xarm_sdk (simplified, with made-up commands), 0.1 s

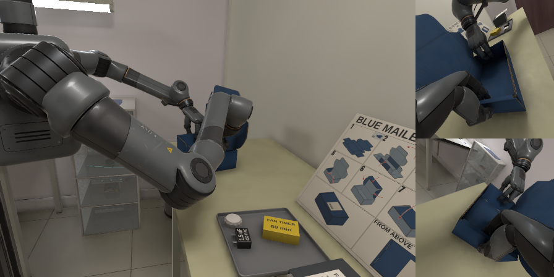R 565 -30 47, -1 -7 -100, 15 99 -7, 5, tips 17 34 123, 24 55 125, 6 56 122, -14 42 56. L 591 186 54, 1 -5 -100, -31 95 -5, 18, tips 17 -28 123, 24 -58 125, 6 -68 126, -13 -41 63. Base. Camera 74 -711 407, 52 79 -32, 84 -53 4
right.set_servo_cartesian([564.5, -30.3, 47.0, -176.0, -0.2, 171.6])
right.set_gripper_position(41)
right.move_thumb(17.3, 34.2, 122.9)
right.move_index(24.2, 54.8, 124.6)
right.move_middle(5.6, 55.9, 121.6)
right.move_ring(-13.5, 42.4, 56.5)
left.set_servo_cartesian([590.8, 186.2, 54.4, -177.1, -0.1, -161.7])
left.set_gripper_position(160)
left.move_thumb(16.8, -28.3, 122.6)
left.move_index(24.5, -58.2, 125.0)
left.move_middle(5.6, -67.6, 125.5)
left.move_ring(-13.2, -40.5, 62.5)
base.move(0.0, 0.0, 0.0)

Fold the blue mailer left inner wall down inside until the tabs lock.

right.set_servo_cartesian([564.0, -31.9, 42.6, -175.7, -0.3, 171.3])
right.set_gripper_position(0)
right.move_thumb(21.5, 48.8, 118.5)
right.move_index(23.2, 44.5, 120.6)
right.move_middle(5.6, 52.0, 119.9)
right.move_ring(-13.3, 41.7, 56.9)
left.set_servo_cartesian([593.5, 188.5, 56.3, -183.3, -0.2, -162.7])
left.set_gripper_position(26)
left.move_thumb(17.8, -38.4, 119.6)
left.move_index(23.5, -50.2, 122.0)
left.move_middle(5.6, -57.6, 121.5)
left.move_ring(-13.2, -40.6, 62.4)
